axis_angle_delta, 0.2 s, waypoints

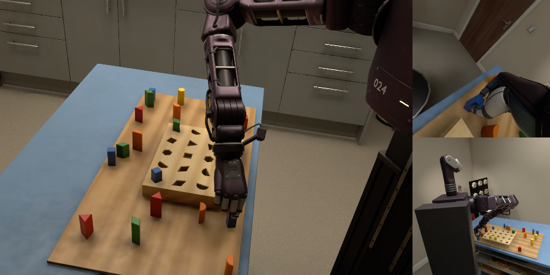R 358 -74 54, 0 0 -100, 20 98 0, 7, tips 12 25 105, 13 52 106, 5 36 62, -8 34 55, -18 33 50. Base. Camera 676 475 675, -33 -75 -58, -93 35 8

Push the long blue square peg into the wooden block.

position: 0.0 0.0 0.6; gripper: 0.0; thumb: 0.1 0.9 -0.3; index: 0.2 -0.9 -0.3; middle: 0.0 0.0 -0.2; ring: 0.0 0.0 -0.2; little: 0.0 0.0 -0.1
base: 0.0 0.0 0.0
